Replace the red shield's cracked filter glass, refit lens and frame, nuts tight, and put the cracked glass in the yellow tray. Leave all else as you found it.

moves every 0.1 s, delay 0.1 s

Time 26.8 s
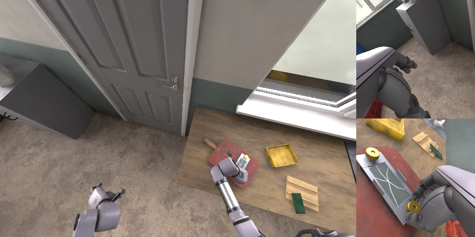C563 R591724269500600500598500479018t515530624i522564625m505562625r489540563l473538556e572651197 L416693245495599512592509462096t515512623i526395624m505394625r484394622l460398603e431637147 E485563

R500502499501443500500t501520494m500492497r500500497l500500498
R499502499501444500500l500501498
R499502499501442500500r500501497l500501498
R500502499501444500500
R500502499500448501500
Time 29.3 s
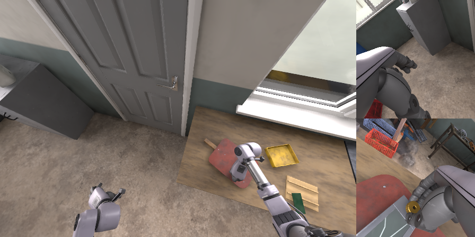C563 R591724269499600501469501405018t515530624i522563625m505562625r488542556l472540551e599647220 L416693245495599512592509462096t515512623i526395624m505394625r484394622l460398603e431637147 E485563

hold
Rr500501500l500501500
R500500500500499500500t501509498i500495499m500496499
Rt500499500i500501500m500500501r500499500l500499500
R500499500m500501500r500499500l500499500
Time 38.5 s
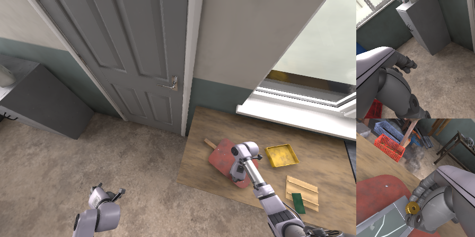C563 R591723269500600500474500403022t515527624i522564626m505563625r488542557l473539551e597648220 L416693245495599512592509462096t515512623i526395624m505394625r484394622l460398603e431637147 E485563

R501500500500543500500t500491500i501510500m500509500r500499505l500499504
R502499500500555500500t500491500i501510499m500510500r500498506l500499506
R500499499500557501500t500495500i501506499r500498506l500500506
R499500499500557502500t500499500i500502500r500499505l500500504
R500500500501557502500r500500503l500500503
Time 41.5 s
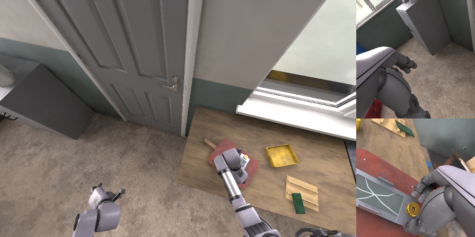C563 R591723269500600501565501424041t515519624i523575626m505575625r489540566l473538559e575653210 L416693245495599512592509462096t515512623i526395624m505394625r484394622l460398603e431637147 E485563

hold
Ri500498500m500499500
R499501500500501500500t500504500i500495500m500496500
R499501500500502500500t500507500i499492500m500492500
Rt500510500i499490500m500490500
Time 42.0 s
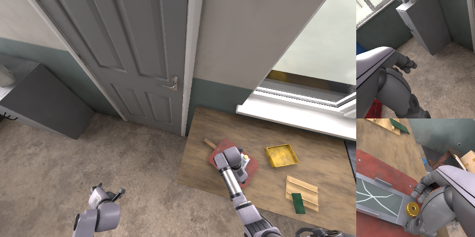C563 R591723269500600500562500422039t515519624i523573626m505573625r489540566l473538559e576653211 L416693245495599512592509462096t515512623i526395624m505394625r484394622l460398603e431637147 E485563

R500500501499501500500t500510500i499489500m500489500
R500500500499502500500t500510500i499494500m500495500
Rt500502500i500499499m500495500
R500500500500497500500t500503499i500495499m500498499r500500499
R500502500501478500500t501511496i499491497m500494497r500500497l500500498
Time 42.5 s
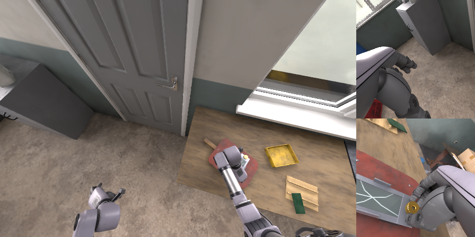C563 R591723269500600499560500420021t515528625i522565626m505563626r489540566l473538559e576653212 L416693245495599512592509462096t515512623i526395624m505394625r484394622l460398603e431637147 E485563

R500502500501457500500t502519493i499487496m500491495
R499502500500446500500t502520493m500491496r500500497l500500497
R499502500500444499500t502521493i499488496m500491496r500500497
R499502499501442499500m500491497r500500497l500500498
R499502499501442500500r500500497l500500498
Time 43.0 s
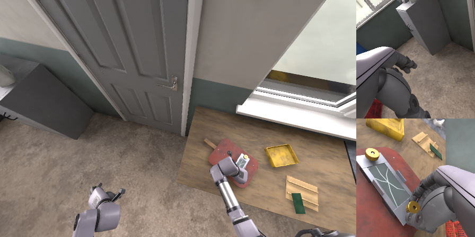C563 R591723269500600499598500479017t515529624i522562625m505561624r489540562l473538557e571651198 L416693245495599512592509462096t515512623i526395624m505394625r484394622l460398603e431637147 E485563

R500502499500443500500t502520494r500500497l500500498
R500502499500443500500
R500502499501443501500r500501498l500501498
R500502499501444501500
R500502499500447501500
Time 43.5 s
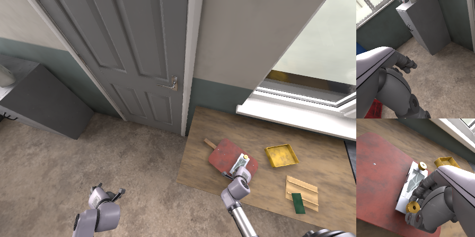C563 R591723270501600499567500574017t516529624i522562625m505561625r489540558l473538554e583641178 L416693245495599512592509462096t515512623i526395624m505394625r484394622l460398603e430637147 E485563

R500502499500449501500r500501499l500501498
R500502499500453501500
R500502499500457501500
R501502499500460501500t500520494r500501499l500501499
R501502499500460501500
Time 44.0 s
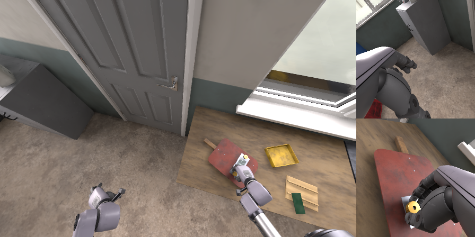C563 R590723269501600499485501599017t516529624i522562625m505561625r488542557l472540551e604632178 L416693245495599512592509462096t515512623i526395624m505394625r484394622l460398603e430637147 E485563

R501502499500460500500
R501502499499459500500
R501502499499454500500
R501502500499451501500
R501502500499447501500
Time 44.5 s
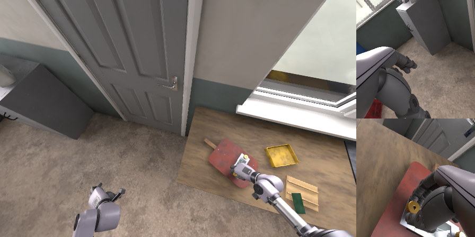C563 R590724269501600501422501562017t515529624i522562625m505561625r488542556l472540551e623625193 L416693245495599512592509462096t515512623i526395624m505394625r484394622l460398603e431637147 E485563

R500501500499444501500
R500501500499442500500
R500502500498443500500
R500501500498444500500
R500500501499444500500
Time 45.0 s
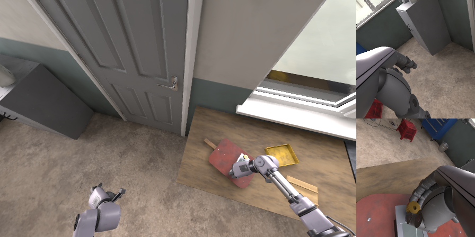C563 R590723269500600501406501466017t515529624i522562625m505561625r488542556l472540551e620633212 L416693245495599512592509462096t515512623i526395624m505394625r484394622l460398603e431637147 E485563

R500500501499444499500t502521493i499489497
R500499501499444499500
R499499501499461499500
R499499500499484499500
hold
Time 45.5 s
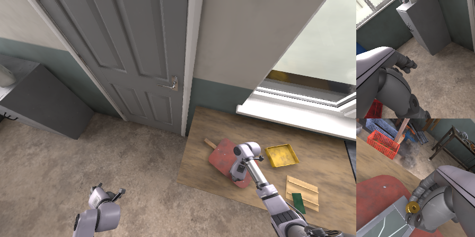C563 R590723269499600501470500405018t515529624i522563626m505561625r488542556l472540551e599647220 L416693245495599512592509462096t515512623i526395624m505394625r484394622l460398603e431637147 E485563

hold
Rt501518494i499490497m500493497
R500500500500499500500t500508498i500496499m500497499
Rt500499500i500501500m500501500
R500499500500500500500
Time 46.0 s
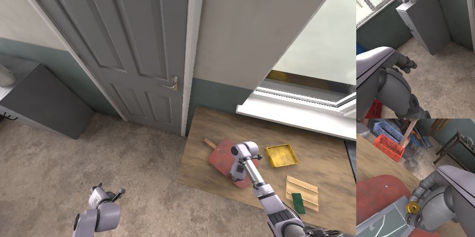C563 R590723269500600500474500404019t515529624i522563626m505561625r488542556l472540551e597648220 L416693245495599512592509462096t515512623i526395624m505394625r484394622l460398603e431637147 E485563

Ri500501500m500501500
R501499500500503500500t500499500i500501500m500501500
R501500500500522500500t500498500i500502500m500502500
R501500500500543500500t500494500i501507500m500507500r500499502l500499502
R502500500500555500500t500492500i501510499m500510500r500499505l501498505
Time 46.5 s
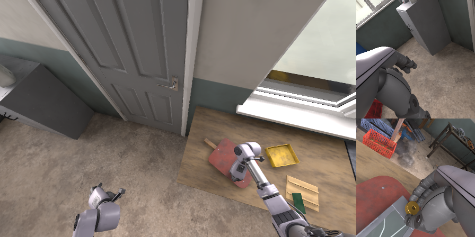C563 R590723269500600500454500411024t515526624i522566626m505564625r488542556l472540551e601646220 L416693245495599512592509462096t515512623i526395624m505394625r484394622l460398603e431637147 E485563

R500499500500556501500t500493500m500510500r500499505l501497505
R499499499500557501500t500497500m500506500r500499506l500498505
R500499500501557501500t500499500r500499505l500499504
R500500500501557501500r500499504l500500503
R500500499501557501500
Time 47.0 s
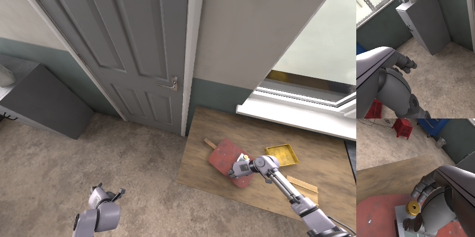C563 R591723269501600499400501493041t515519624i523575625m505575625r489540564l473537558e623631211 L416693245495599512592509462096t515512623i526395624m505394625r484394622l460398603e430637147 E485563

R499500499501555501500r500500501l500500501
R499500499502552500500
R499500500502549500500
R499499500502544500500
R499499500502543500500
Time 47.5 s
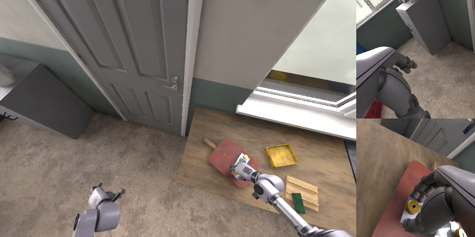C563 R591723269500600498436501577041t515519624i523575625m505575625r489540566l473537559e622625191 L416693245495599512592509462096t515512623i526395624m505394625r484394622l460398603e430637147 E485563

R499500500501541500500
R498500500501541500500
R498500500501541499500
R498500500501544499500
R499500501501547499500
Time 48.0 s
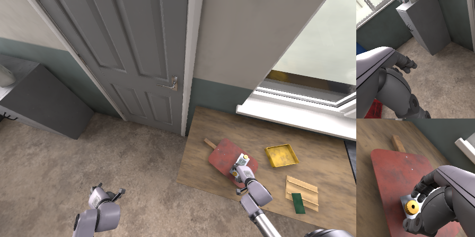C563 R591723269500600498505502600041t515519624i523575625m505575625r489540566l473537559e602632177 L416693245495599512592509462096t515512623i526395624m505394625r484394622l460398603e431637147 E485563

R499500501501551499500
R499500501501554499500
R500500500500556499500
R500500501500557499500
R500500501500557499500
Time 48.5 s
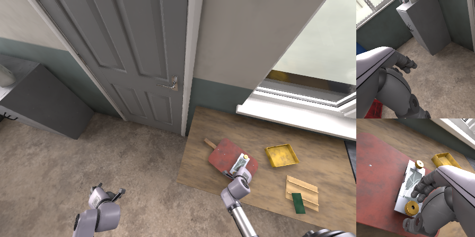C563 R591723269499600500585501553041t515519624i523575625m505575625r489540566l473537559e581642179 L416693245495599512592509462096t515512623i526395624m505394625r484394622l460398603e431637147 E485563

R499500500499556499500
R499500500499557499500
R499500501499557500500
R500499501499557500500
R501499500498553500500
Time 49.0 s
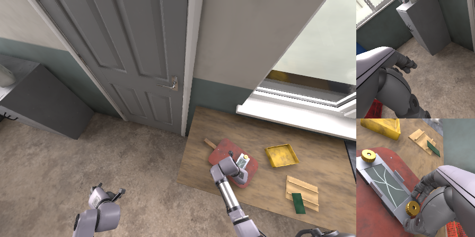C563 R590723269499600501589501455041t515519624i523575625m505575625r489540566l473537559e572651200 L416693245495599512592509462096t515512623i526395624m505394625r484394622l460398603e431637147 E485563

R500499500498535500500
R500499500498514500500
hold
hold
R500500501500501500500t500501500m500498500
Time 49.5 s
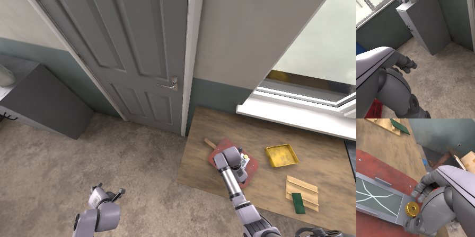C563 R591723269500600500563500423041t515519624i523575625m505575625r489540566l473537559e576653211 L416693245495599512592509462096t515512623i526395624m505394625r484394622l460398603e431637147 E485563

Rt500505500i500496500m500495500
R499500500500502500500t500508500i499493500m500492500
R499500500t500511500i499490500m500490500
R500500500500501500500t500511500i499489500m500489500
R500500500500501500500t500509500i499490500m500495500
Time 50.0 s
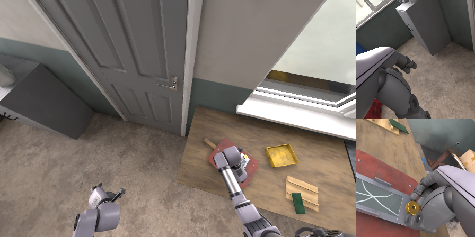C563 R590723270500600500561500421024t515528624i522567625m505566626r489540566l473537559e576653212 L416693245495599512592509462096t515512623i526395624m505394625r484394622l460398603e431637147 E485563

R500500500500502500500t500499500i500501500m500499500
R500501500500498500500t501508497i500498499m500497498r500500499l500500499
R500502500500478500500t502516494i500494497m500492496r500500497l500500498
R500502500500457500500t503522492i499490497m500489495l500500497
R500502499500446500500t501517494i499492497m500491496r500500497
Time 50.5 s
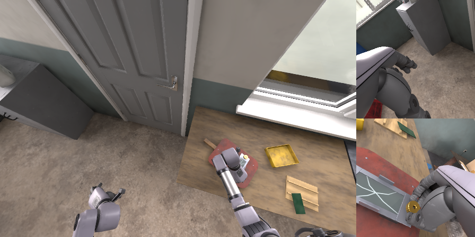C563 R590723270500600500576500435018t516531624i522564625m505563625r489540564l473537558e574653210 L416693245495599512592509462096t515512623i526395624m505394625r484394622l460398603e431637147 E485563

R500502499500443500500t501518494i499491497m500490496r500500497l500500498
R500502500501443500500l500500498
R500502500501442500500t501519494m500491497r500500497l500500498
R500502500501442500500r500501497l500500498
R500502500501443500500
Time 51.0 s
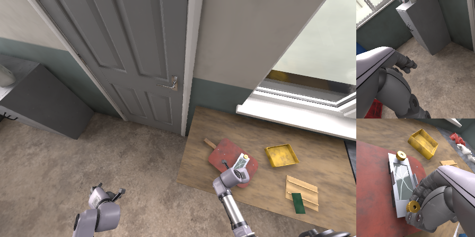C563 R590723270500600499595501531018t516530624i522564624m505562625r489540560l473537555e573647188 L416693244495599511592509462096t515512623i526395624m505394625r484394622l460398603e431637147 E485563

R500502500501442500500r500501498l500501498
R500501500501443501500
R500501500501446501500r500501498l500501498
R500501500501448501500
R500501500501453501500
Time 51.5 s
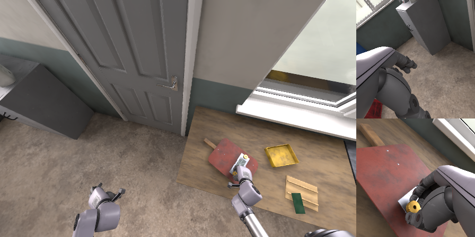C563 R590723269501600499525501597017t515530624i522564624m505562625r488542556l473538552e592637176 L416693245495599512592509462096t515512623i526395624m505394625r484394622l460398603e430637147 E485563

R500501501500458501500r500501500l500501499
R500502501500460501500
R500502501500460501500
R500502501500458501500
R500501501499457501500
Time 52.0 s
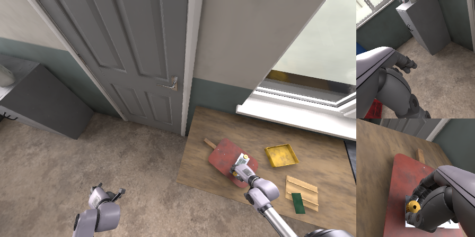C563 R591723269501600500451500587017t516530624i522563624m505562625r488543556l472539551e612629182 L416693245495599512592509462096t515512623i526395624m505394625r484394622l460398603e430637147 E485563

R500501500499453500500
R499501500499450501500
R499501501499446501500
R499501501499444501500
R499501500499443501500
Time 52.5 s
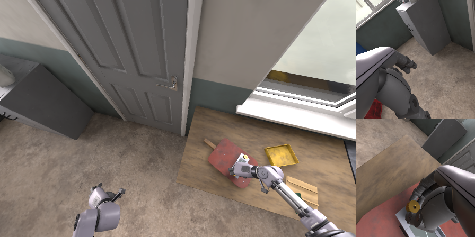C563 R591723269501600501401501515017t516530624i522564624m505562624r488543556l472539551e626626203 L416693245495599512592509462096t515512623i526395624m505394625r484394622l460398603e431637147 E485563

R499501500499444501500
R499501500499442500500t500520493m500492497l500501500
R499500500499443499500
R499499500499443499500
R499499500498446499500
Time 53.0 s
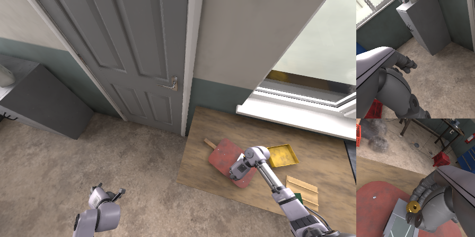C563 R591723269500600502436501423018t515530624i522564624m505562625r488543556l472540551e612640217 L416693245495599512592509462096t515512623i526395624m505394625r484394622l460398603e431637147 E485563

R499497500498465499500
R498496500499485499500
R501495500
R500495500
hold
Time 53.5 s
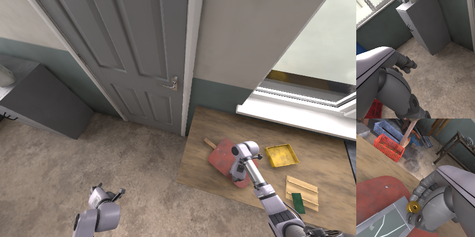C563 R590721270500600500474500404018t514531624i522564624m505563625r488543556l472540551e598647220 L416693245495599512592509462096t515512623i526395624m505394625r484394622l460398603e431637147 E485563

hold
hold
R500497500
R503494499
R515493495
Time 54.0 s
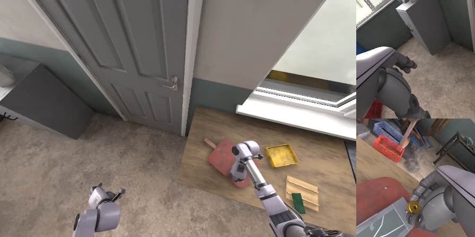C563 R590720269500600500473500404018t514531624i522564624m505563625r488543556l472540551e598647219 L416693245495599512592509462096t515512623i526395624m505394625r484394622l460398603e431637147 E485563

R528495490t503518494m500490496
R535500487
R534504487
R527508490
R520510493
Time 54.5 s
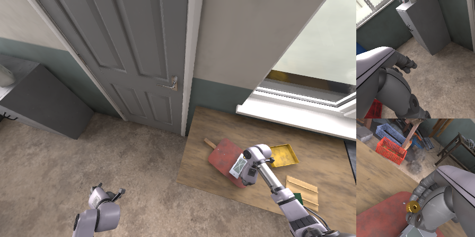C563 R605720264500600500474500404018t515531624i522564624m505563625r488543556l472540551e611640217 L416693245495599512592509462096t515512623i526395624m505394625r484394622l460398603e430637147 E485563

R510512497
R503512499
R499511500
R500509500
R500507500
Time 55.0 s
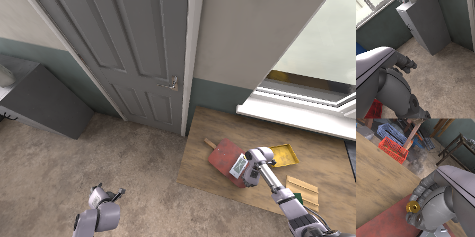C563 R609726263500600500473500404018t515531624i522564624m505563625r488543556l472540551e611640217 L416693245495599512592509462096t515512623i526395624m505394625r484394622l460398603e431637147 E485563

R500505500
hold
hold
Rt501514496i500494499m500493497
R500500500500501500500t500505499i500498500m500497499
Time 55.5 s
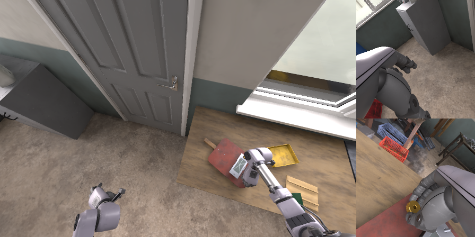C563 R609727263500600500473500404018t515531624i522564624m505563625r488543556l472540551e610641218 L416693245495599512592509462096t515512623i526395624m505394625r484394622l460398603e431637147 E485563

Rt500499500i500501500m500501500
R500500500500500500500
Rt500499500m500501500
Ri500501500m500501500
R500497500t500498500i500503500m500503500
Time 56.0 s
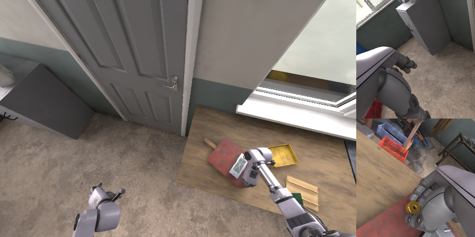C563 R609727263500600500473500404022t515528624i522565625m505564625r488543556l472540551e610641218 L416693245495599512592509462096t515512623i526395624m505394625r484394622l460398603e431637147 E485563

R500492500t500493500i501508500m500509500r500499503l500499502
R500485500t500491500i501510500m500510500r500499505l500499504
R500480503500502500500i501507500r500499505l500499504
R503480516500508499500i500502500m500503500r500499505l500499505
R505482532501513499500r500499504l500499504
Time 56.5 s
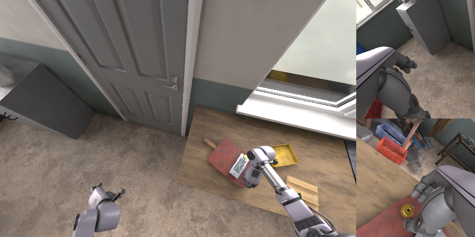C563 R609721264500600500471500404040t515520624i523575625m505575625r488542561l473539555e614638217 L416693244495599512592509462096t515512623i526395624m505394625r484394622l460398603e430637147 E485563

R506487542502516499500r500498504l500499504
R506493544501517500500i500500501
R506499544500517501500
R506503544500517501500
R506505537499514501500
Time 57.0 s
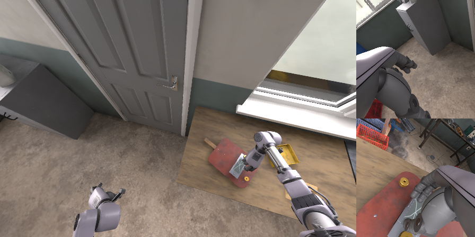C563 R612716286501600501444501417041t515519624i523575626m505575625r489540566l473538559e616636233 L416693245495599512592509462096t515512623i526395624m505394625r484394622l460398603e431637147 E485563

R504506526499514501500
R502504513500528500500
R501502504500545499500
R502500499500555499500
R501499499501555500500
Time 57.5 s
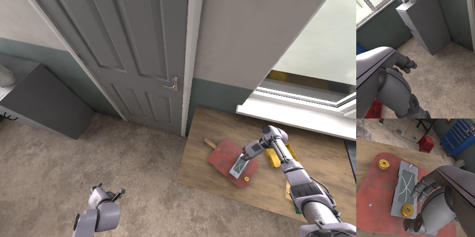C563 R613719296501600499409501458041t515519624i523575626m505575625r489540566l473538559e616634242 L416693244495599512592509462096t515512623i526395624m505394625r484394622l460398603e430637147 E485563

R500499499502557501500
R500500498502556501500
R499500498501552501500
R498500498501548501500
R498499499501543500500
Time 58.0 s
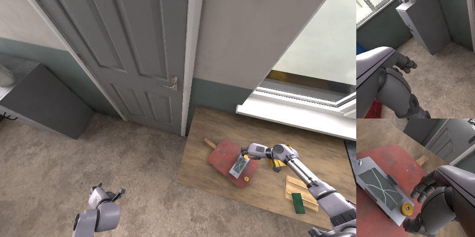C563 R614719296501600498415502553041t515519624i523575626m505575625r489540566l473538559e632622223 L416693245495599512592509462096t515512623i526395624m505394625r484394622l460398603e430637147 E485563

R498499498502538500500
R497499499502535500500
R497500499502535500500
R497499500502535500500
R497499499501535500500
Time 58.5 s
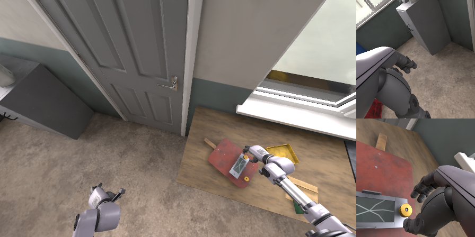C563 R614719296500600499468501595041t515519624i523575626m505575625r489540566l473538559e629624207 L416693245495599512592509462096t515512623i526395624m505394625r484394622l460398603e430637147 E485563

R498500499501536500500
R498500500501543500500
R498500499501550499500
R498499500501554499500
R499499500501556499500
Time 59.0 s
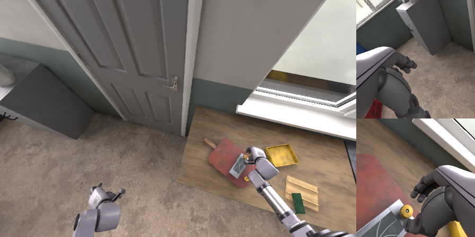C563 R613719295499600499544501590041t515519624i523575626m505575625r489540566l473538559e614635199 L416693245495599512592509462096t515512623i526395624m505394625r484394622l460398603e431637147 E485563

R499499501500557499500
R499499500500557499500
R499499500500556499500
R500499500499557499500
R499499500499558499500
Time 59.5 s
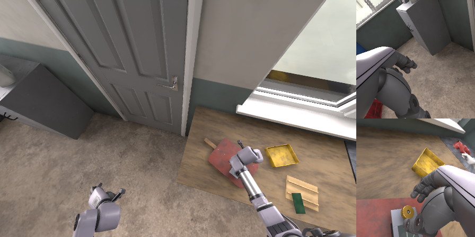C563 R613719295499600501600501508041t515519624i523575626m505575625r489540566l473538559e594648211 L416693244495599512592509462096t515512623i526395624m505394625r484394622l460398603e431637147 E485563

R499499500499556499500
R500499499499557499500
R501499500498554500500
R501498500498536500500
R500498499499515500500
